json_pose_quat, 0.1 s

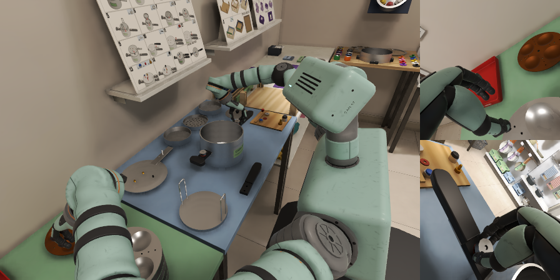R 515 -409 112, 0 0 -100, -95 -30 0, 18, tips 13 21 105, 21 51 106, 5 53 105. L 539 387 217, 0 0 -100, -91 -42 -1, 44, tips 12 -11 105, 17 -67 105, 3 -68 105. Base. Camera 115 512 685, 43 -71 -56, -87 -49 -5
{"right": {"position": [0.515, -0.409, 0.112], "rotation": [0.001, -0.807, 0.591, 0.001], "gripper": 0.018, "thumb": [0.013, 0.021, 0.105], "index": [0.021, 0.051, 0.106], "middle": [0.005, 0.053, 0.105]}, "left": {"position": [0.539, 0.387, 0.217], "rotation": [0.002, -0.843, 0.538, -0.001], "gripper": 0.044, "thumb": [0.012, -0.011, 0.105], "index": [0.017, -0.067, 0.105], "middle": [0.003, -0.068, 0.105]}, "base": [0.000, 0.000, 0.000]}

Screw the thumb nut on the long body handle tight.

{"right": {"position": [0.516, -0.409, 0.111], "rotation": [0.001, -0.648, 0.762, 0.001], "gripper": 0.004, "thumb": [0.015, 0.033, 0.102], "index": [0.019, 0.044, 0.103], "middle": [0.005, 0.048, 0.103]}}
